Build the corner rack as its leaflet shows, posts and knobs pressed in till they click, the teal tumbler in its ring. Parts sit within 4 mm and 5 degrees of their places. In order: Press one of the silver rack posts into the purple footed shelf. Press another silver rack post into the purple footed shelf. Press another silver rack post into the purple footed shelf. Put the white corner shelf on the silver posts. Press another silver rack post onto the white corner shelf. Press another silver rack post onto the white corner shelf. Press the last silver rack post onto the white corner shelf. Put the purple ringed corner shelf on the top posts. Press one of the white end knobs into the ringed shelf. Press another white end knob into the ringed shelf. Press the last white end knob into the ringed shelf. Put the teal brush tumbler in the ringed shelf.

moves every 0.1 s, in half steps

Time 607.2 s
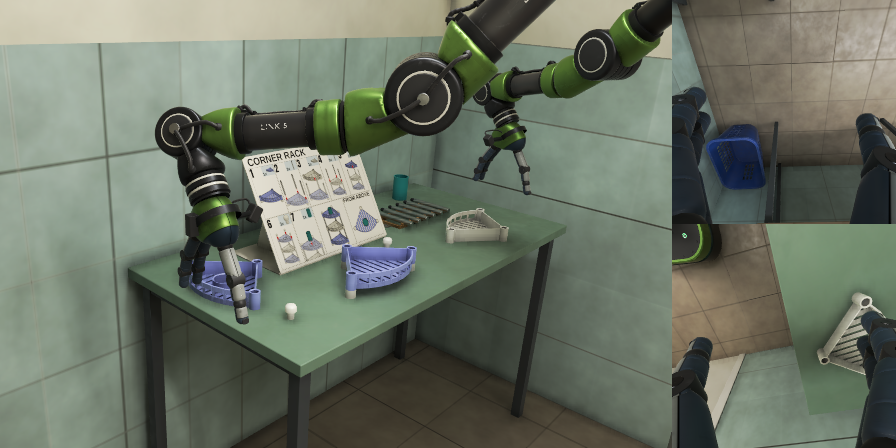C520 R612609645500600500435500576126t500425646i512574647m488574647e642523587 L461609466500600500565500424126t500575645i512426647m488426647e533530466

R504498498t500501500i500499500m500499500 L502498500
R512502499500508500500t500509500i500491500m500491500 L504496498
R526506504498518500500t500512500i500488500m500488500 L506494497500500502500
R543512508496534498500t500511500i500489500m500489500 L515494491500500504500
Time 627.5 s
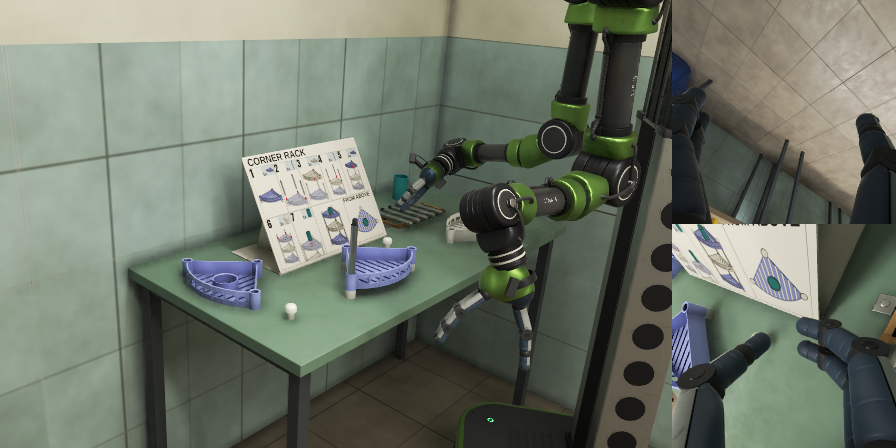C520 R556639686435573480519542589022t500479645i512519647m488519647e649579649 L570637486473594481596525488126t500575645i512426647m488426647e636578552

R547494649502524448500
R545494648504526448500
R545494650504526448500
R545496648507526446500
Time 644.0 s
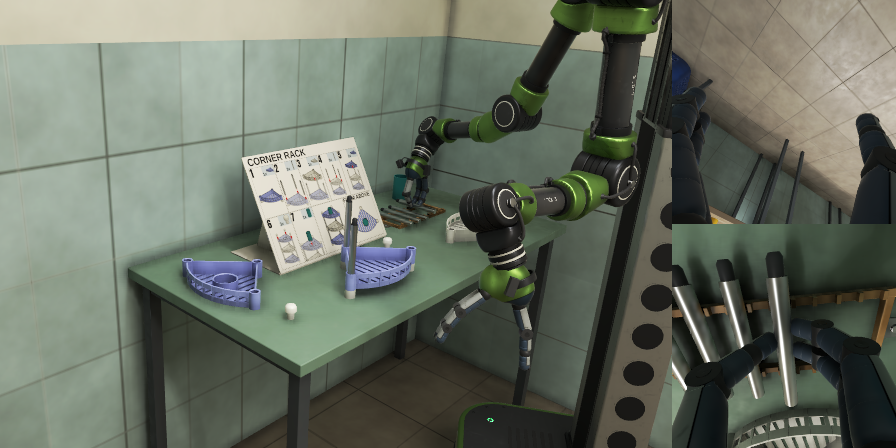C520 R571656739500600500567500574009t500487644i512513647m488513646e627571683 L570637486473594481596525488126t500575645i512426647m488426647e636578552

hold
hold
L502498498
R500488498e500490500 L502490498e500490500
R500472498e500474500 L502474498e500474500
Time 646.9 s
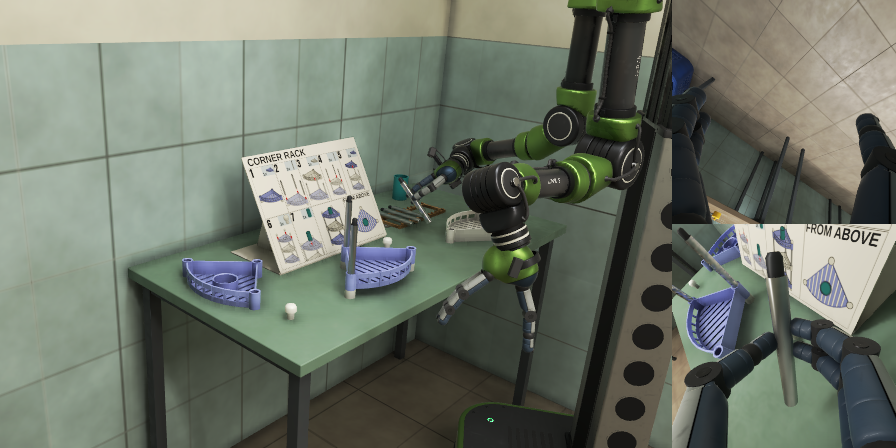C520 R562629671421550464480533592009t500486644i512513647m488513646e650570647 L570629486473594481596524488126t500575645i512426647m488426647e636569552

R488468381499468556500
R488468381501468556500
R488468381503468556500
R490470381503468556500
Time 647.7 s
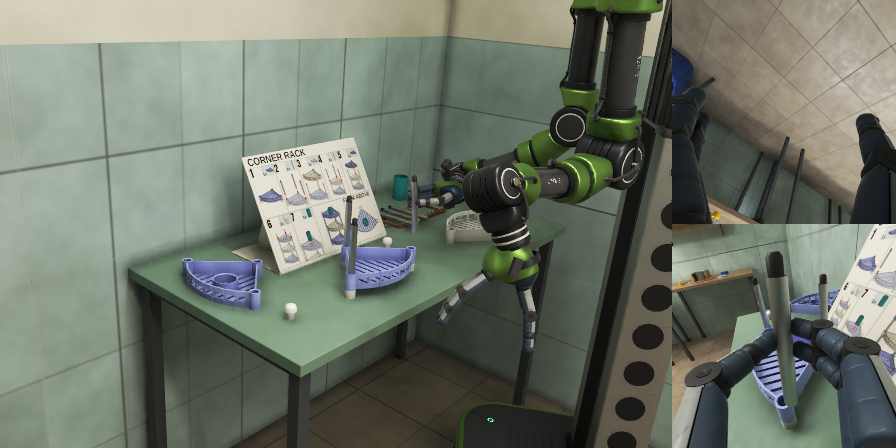C520 R558622634421505438439506579009t500486644i512513647m488513646e653570647 L570629486473594481596524488126t500575645i512426647m488426647e636569552

R500536448504484524500
R503534470
hold
hold
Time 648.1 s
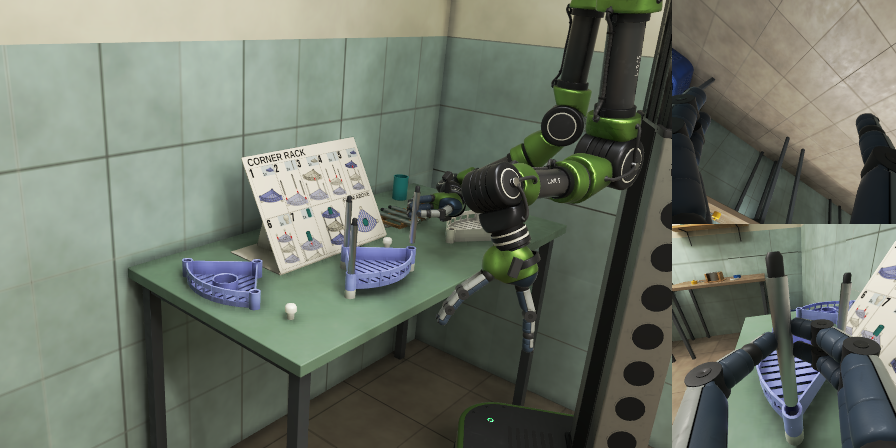C520 R558626629424500435435500576009t500486644i512513647m488513646e648570650 L570629486473594481596524488126t500575645i512426647m488426647e636569552

L502498500
hold
hold
R502502500
R502506500498500500500
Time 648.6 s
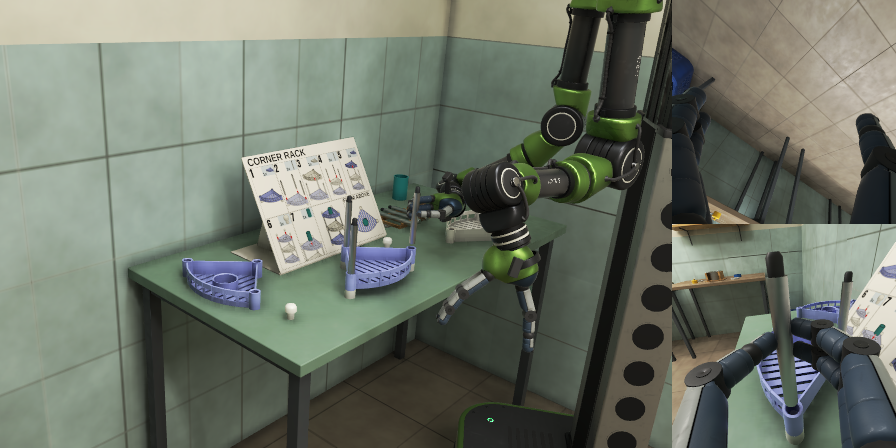C520 R558627629425500434434500575009t500486644i512513647m488513646e648570651 L570629486473594481596524488126t500575645i512426647m488426647e636569552

R502510502496500500500
R502512502
R502514502
R502514502
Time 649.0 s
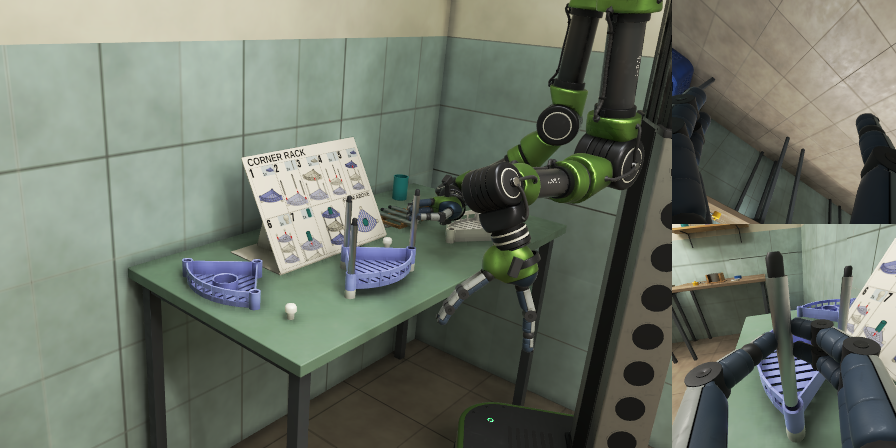C520 R558629629425499434434501575009t500486644i512513647m488513646e645570652 L570629486473594481596524488126t500575645i512426647m488426647e636569552

R502514500
R502514500
R502514500
R502514500
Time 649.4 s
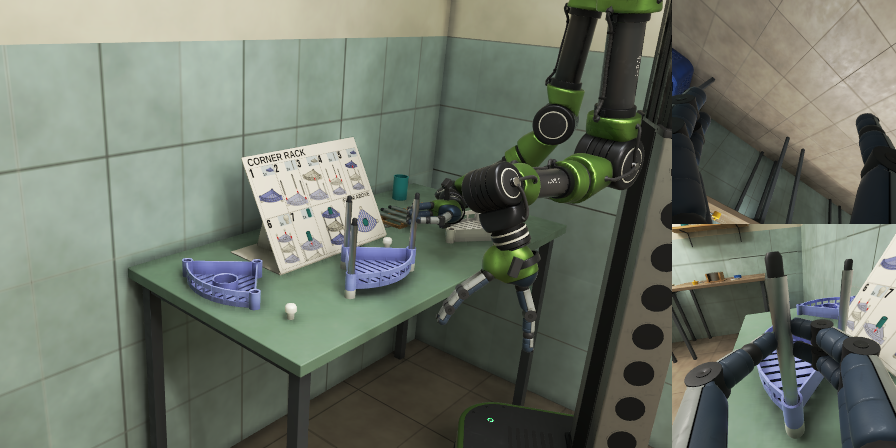C520 R558631629425499434434501575009t500486644i512513647m488513646e643570653 L570629486473594481596524488126t500575645i512426647m488426647e636569552

R500514500
R502514500i500479490m500479490
R502514500
R502514500
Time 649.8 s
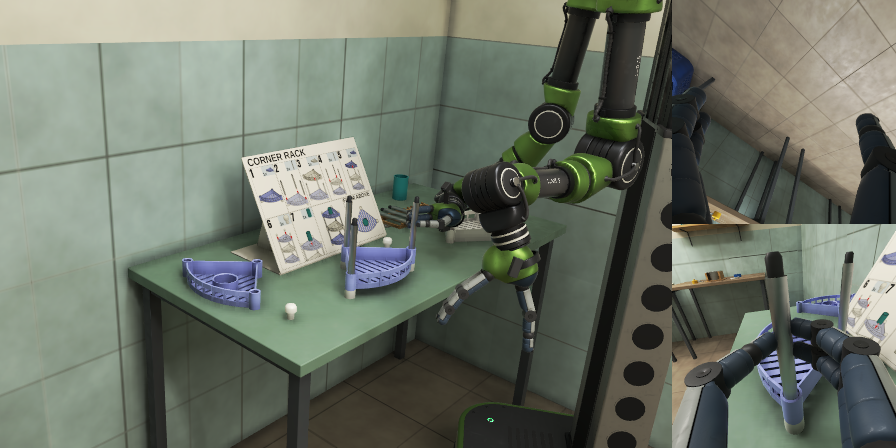C520 R558634629425499434434501575009t500486644i512513647m488513646e641570654 L570629486473594481596524488126t500575645i512426647m488426647e636569552

R502512500
R502512500
R502516498
R502516498
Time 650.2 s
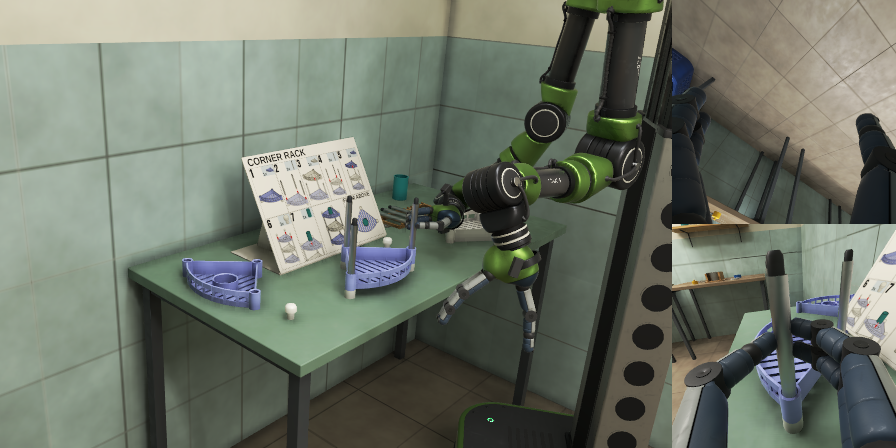C520 R558634629425498434434501575009t500486644i512513647m488513646e638570655 L570628486473594481596525488126t500575645i512426647m488426647e636569552

R502516498
Rt500523488i500480491m500482492
hold
R500500500500500498500
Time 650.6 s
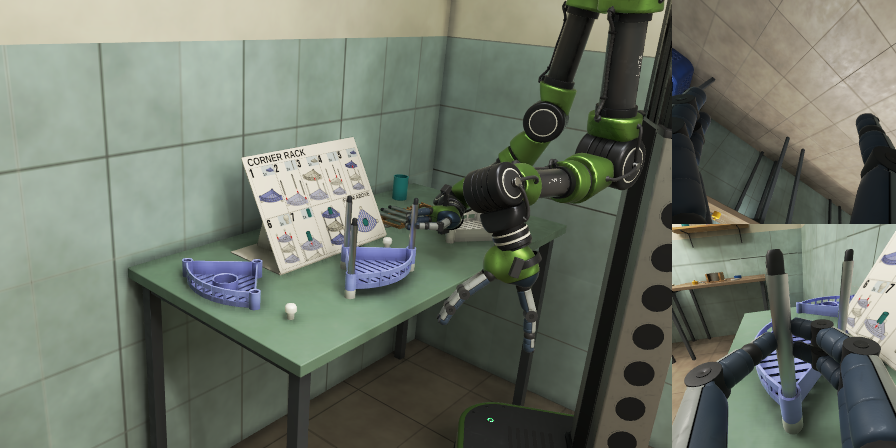C520 R558635629425498434434500575009t500486644i512513647m488513646e637570656 L570629486473594481596525488126t500575645i512426647m488426647e636569552

R502500500
hold
hold
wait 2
R502500500
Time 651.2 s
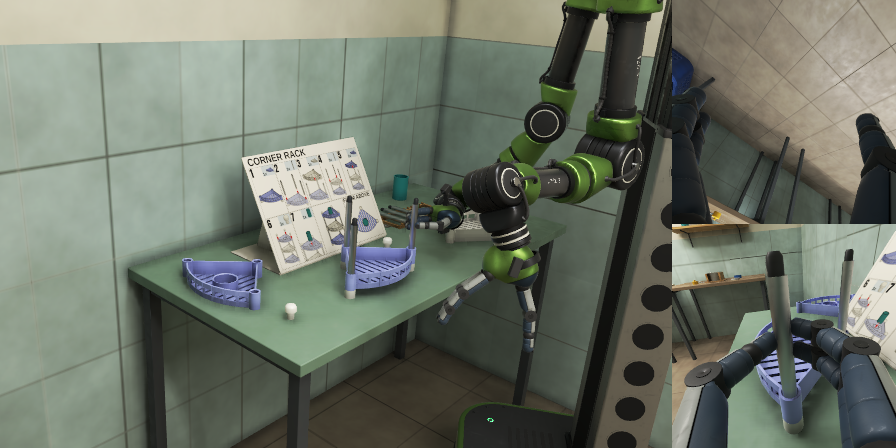C520 R558634629425498434434501575009t500486644i512513647m488513646e638570655 L570629486473594481596525488126t500575645i512426647m488426647e636569552

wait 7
Rt500519490i500483492m500484493
Rt500508497i500493498m500493498
Rt500499500i500501500m500501500
Rt500498500i500502500m500502500
Rt500497500i500503500m500503500
Rt500497500i500504500m500504500
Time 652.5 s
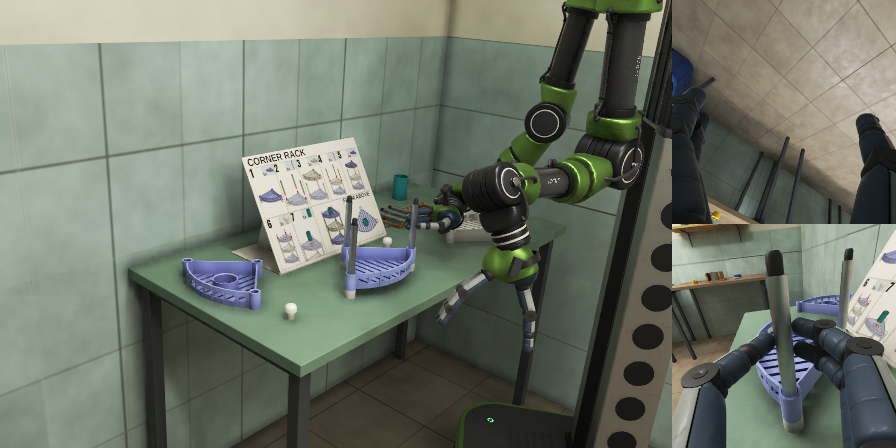C520 R558635629425499434434501575015t500483645i512516647m488516647e639570655 L570629486473594481596524488126t500575645i512426647m488426647e636569552

R500498500t500489501i500511500m500510500
Rt500489501i500512500m500511500
Rm500509500
R502498500
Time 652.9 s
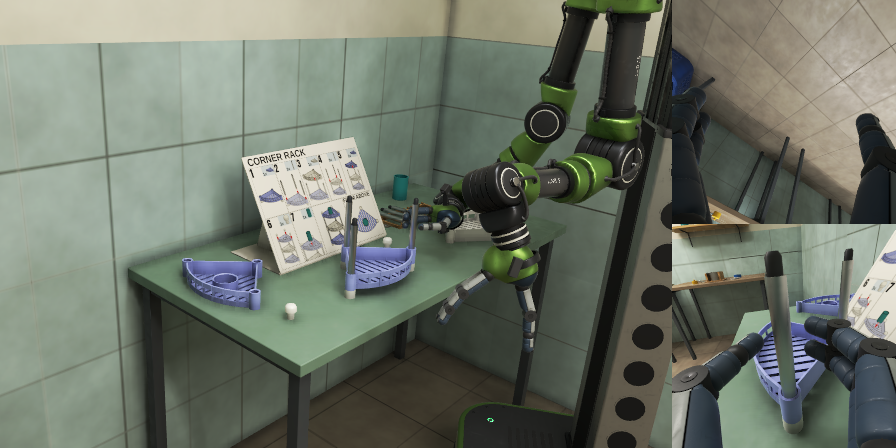C520 R557634629425499434434501575037t500472646i512527647m488526647e638570655 L570629486473594481596524488126t500575645i512426647m488426647e636569552

Rt500498500
Rm500501500
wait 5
R504500500
R508502503
R523502516
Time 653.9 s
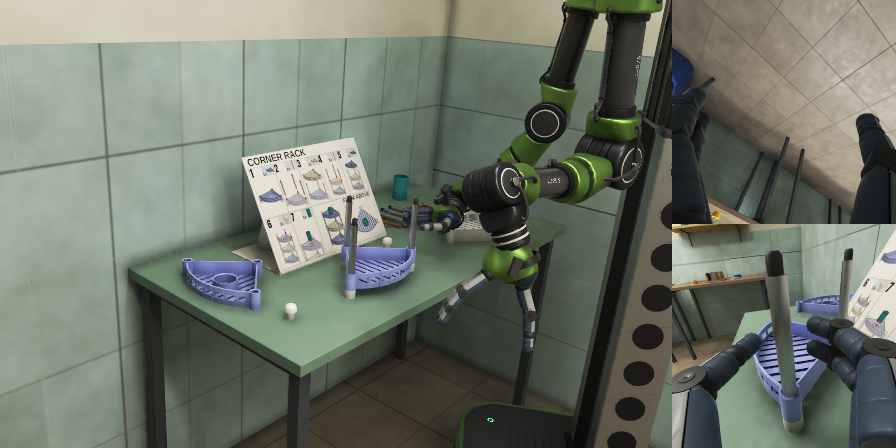C520 R558635630425499434434501575039t500471646i512528647m488528647e639570655 L570629486473594481596524488126t500575645i512426647m488426647e636569552

R539498531
R549494540508496501500
R545488542516492503500
R537488539530486507500
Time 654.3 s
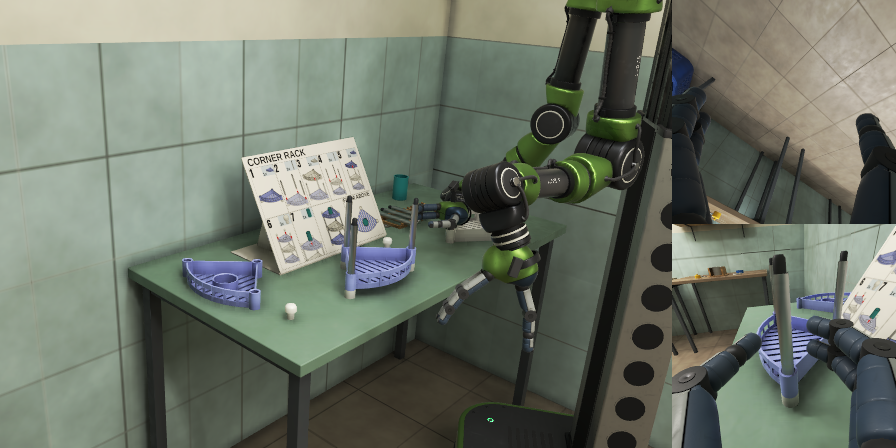C520 R565634635426501432432497574039t500471646i512528647m488528647e643570654 L570628486473594481596525488126t500575645i512426647m488426647e636569552

R531490539541482510500
R525494538551478512500
R521498538557474511500
R519500540559472509500
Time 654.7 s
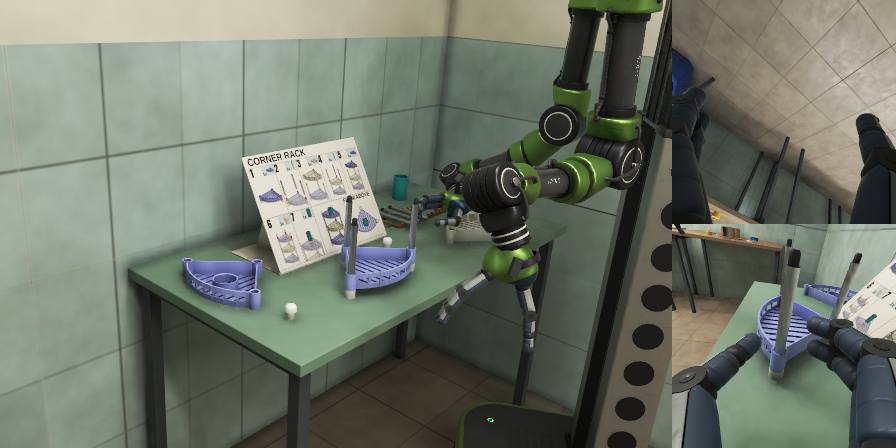C520 R569633641434516426425475561039t500471646i512528647m488528647e648570650 L570629486473594481596525488126t500575645i512426647m488426647e636569552

R517502540561470509500
R517504542560470507500
R515506541560468507500
R515506541560466505500
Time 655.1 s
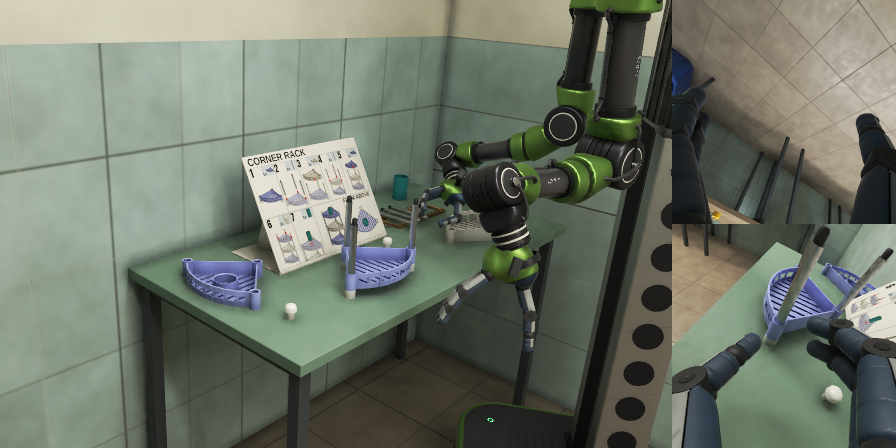C520 R571635648446538425418455536039t500471646i512528647m488528647e650570649 L570629486473594481596524488126t500575645i512426647m488426647e636569552

R515506541560464505500
R515506541558462503500
R515506539556460501500
R515506539554460499500
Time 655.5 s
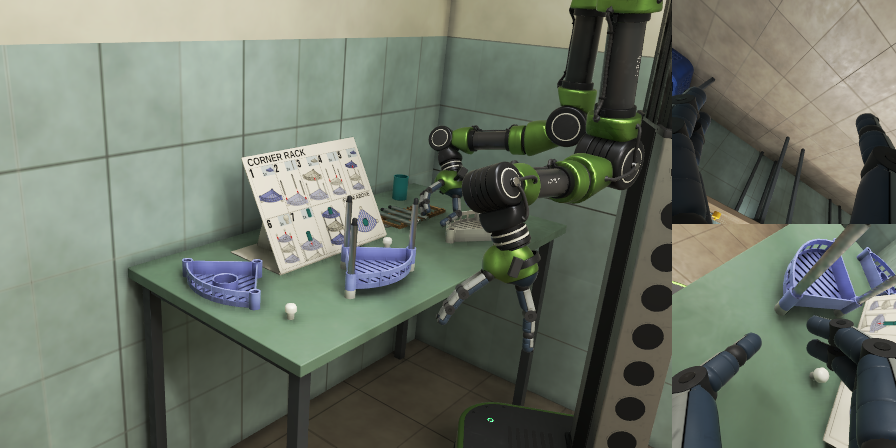C520 R574637654460561431415448503039t500471646i512528647m488528647e651570648 L570629486473594481596524488126t500575645i512426647m488426647e636569552

R515504539554458499500
R515502539552458496500
R517502540552456496500
R521500540553458494500
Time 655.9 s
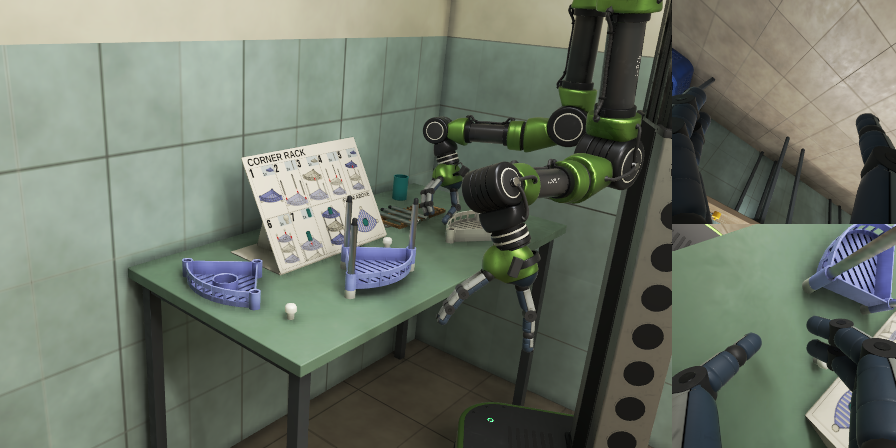C520 R577638661476579444417453469039t500471646i512528647m488528647e651570649 L570629486473594481596524488126t500575645i512426647m488426647e636569552

R524498542553458492500
R530496547553462490500
R534496551555464491500
R540496554555466491500
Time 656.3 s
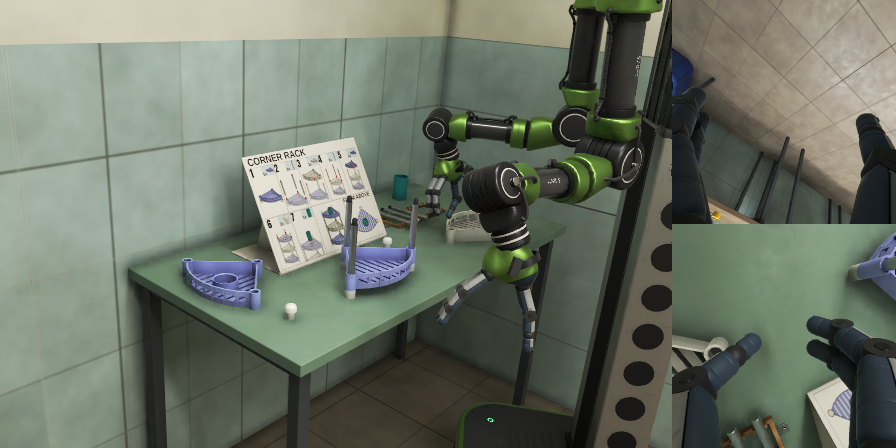C520 R582638669490593465425470441039t500471646i512528647m488528647e654570648 L570629486473594481596524488126t500575645i512426647m488426647e636569552

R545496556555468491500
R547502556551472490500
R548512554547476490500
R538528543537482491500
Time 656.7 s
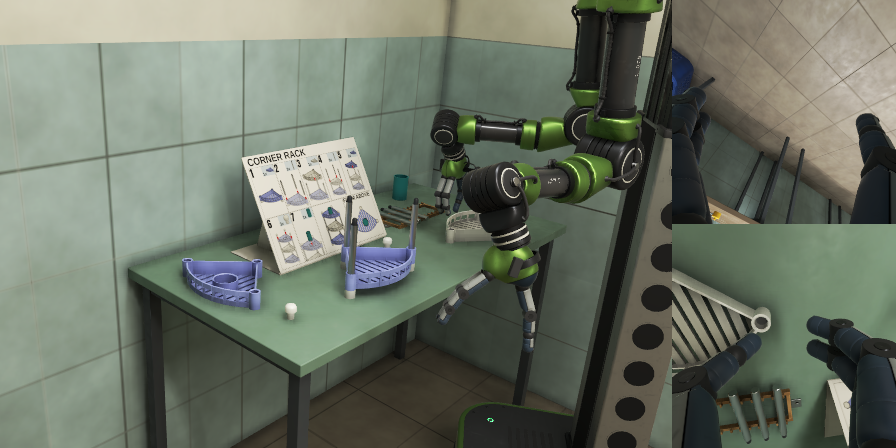C520 R589639678499600491434493425039t500471646i512528647m488528647e659570647 L570629486473594481596525488126t500575645i512426647m488426647e636569552

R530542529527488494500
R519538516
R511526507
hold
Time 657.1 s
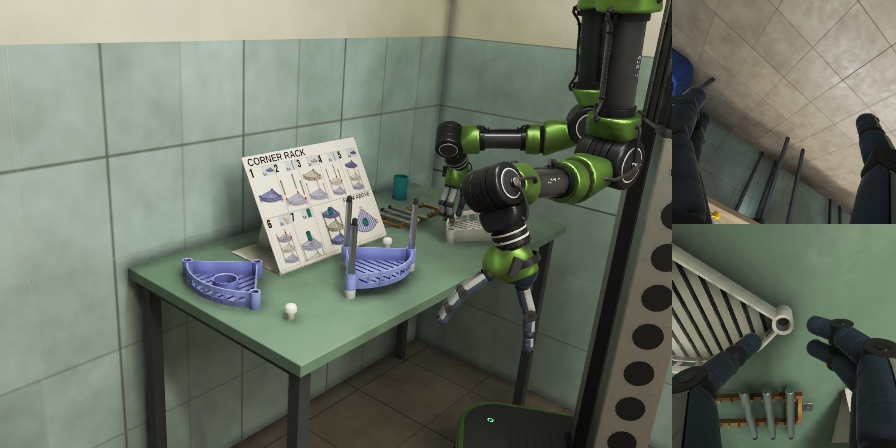C520 R592644681501600500437500422039t500471646i512528647m488528647e662569647 L570629486473594481596525488126t500575645i512426647m488426647e636569552

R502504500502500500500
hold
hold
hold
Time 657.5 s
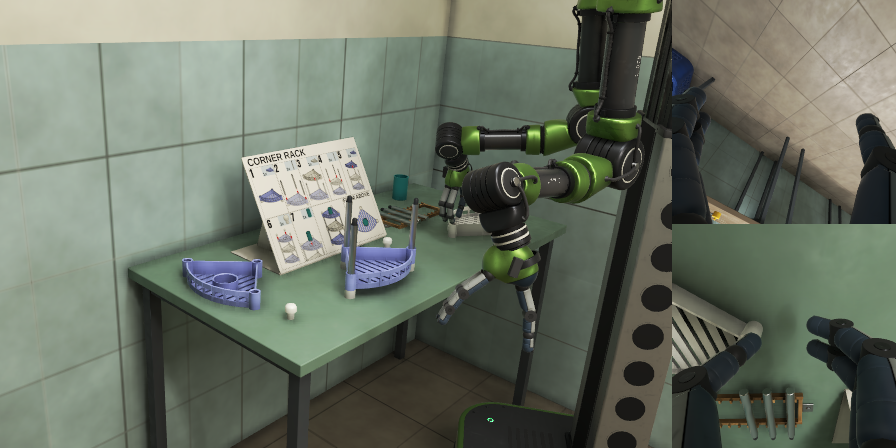C520 R592644681501600500437501422039t500471646i512528647m488528647e662569647 L570629486473594481596525488126t500575645i512426647m488426647e636569552

hold
hold
hold
R499498508
R499498514500500498500
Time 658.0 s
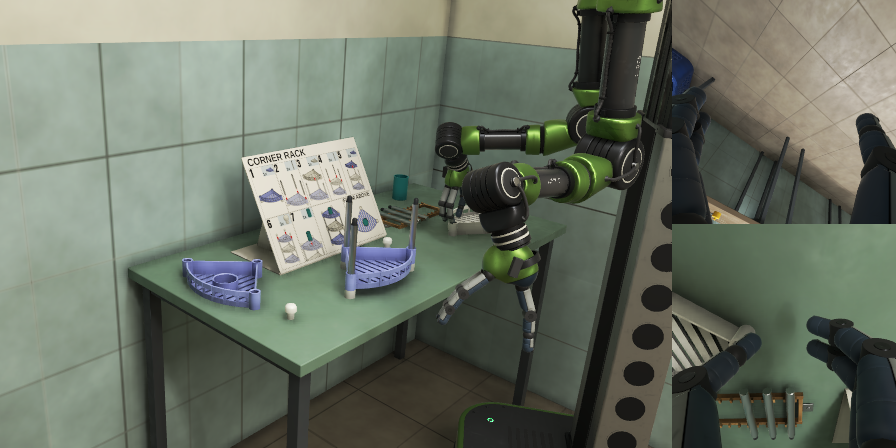C520 R592644681501600500437501422039t500471646i512528647m488528647e662569647 L570629486473594481596525488126t500575645i512426647m488426647e636569552

R496500524499502492500
R492502527499502486500
R489500533500504482500
R491496535500504482500
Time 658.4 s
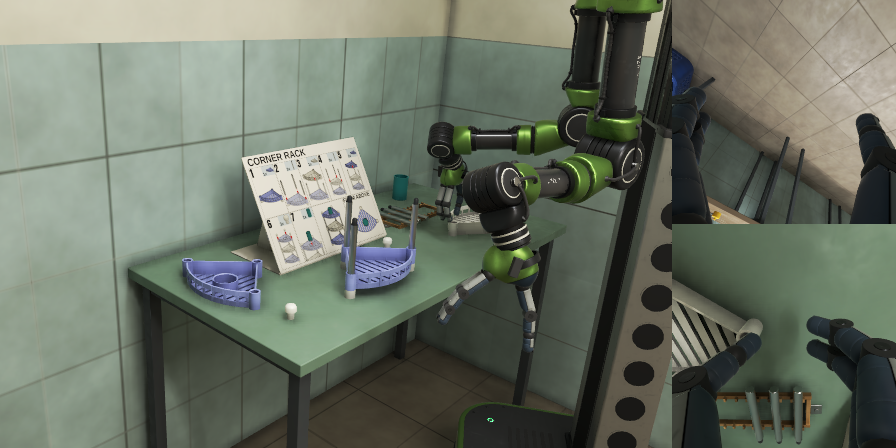C520 R590645686508600500436505423039t500471646i512528647m488528647e656570648 L570629486473594481596525488126t500575645i512426647m488426647e636569552

R497488540499504488500
R506482543
R519476542500500504500
R527472540501498512500
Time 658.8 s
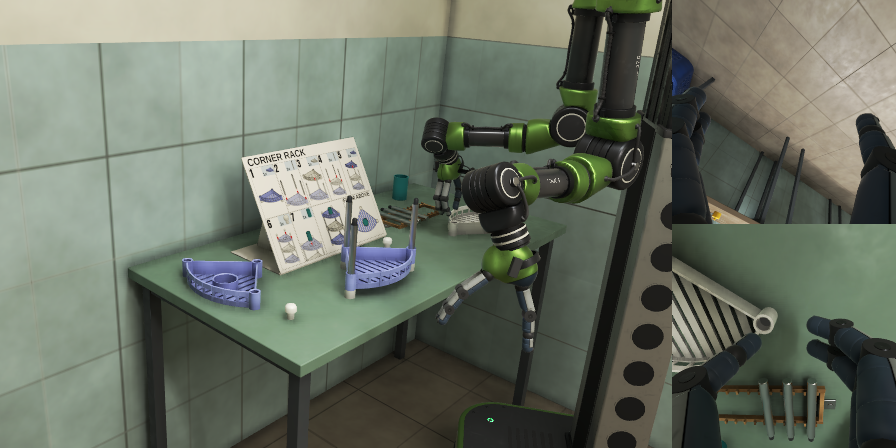C520 R591642692511599499435506424039t500471646i512528647m488528647e652570649 L570629486473594481596524488126t500575645i512426647m488426647e636569552

R531480535500496518500
R530494529502496518500
R522514520503498516500
R515528511
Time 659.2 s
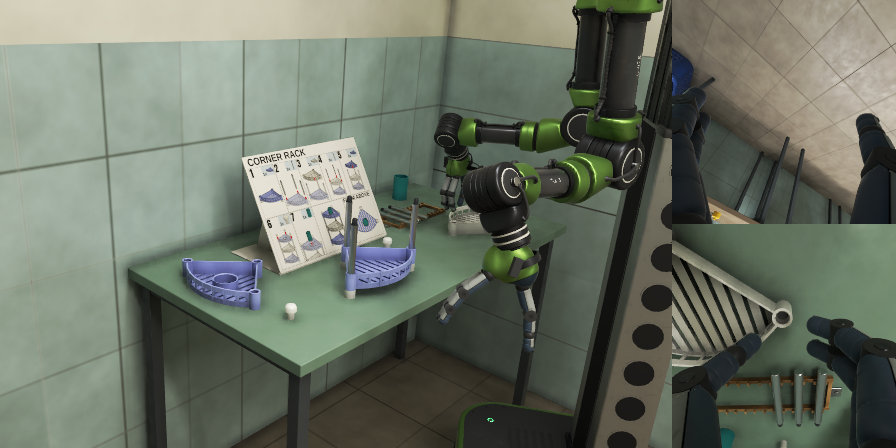C520 R595641697502600500436501423039t500471646i512528647m488528647e658570645 L570628486473594481596525488126t500575645i512426647m488426647e636569552

R509528507501500506500
hold
hold
hold
